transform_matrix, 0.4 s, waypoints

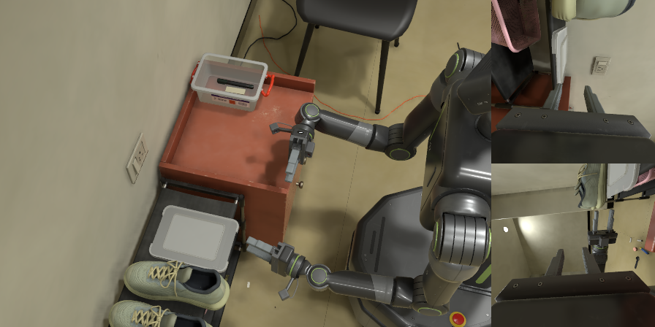R 483 2 573, 5 100 0, 0 0 -100, 35. L 546 188 456, 97 -23 0, 0 0 100, 43. Camera 366 824 1956, 15 -51 -85, -97 -25 -2
right matrix: 0.999 -0.003 0.050 0.483 -0.050 0.002 0.999 0.002 -0.003 -1.000 0.002 0.573; gripper: 0.035
left matrix: 0.229 0.004 0.973 0.546 0.973 -0.002 -0.229 0.188 0.001 1.000 -0.004 0.456; gripper: 0.043

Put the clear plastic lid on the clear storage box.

right matrix: 0.998 -0.005 0.057 0.483 -0.058 -0.010 0.998 0.002 -0.004 -1.000 -0.011 0.569
left matrix: 0.230 0.001 0.973 0.547 0.973 -0.004 -0.230 0.188 0.004 1.000 -0.002 0.452
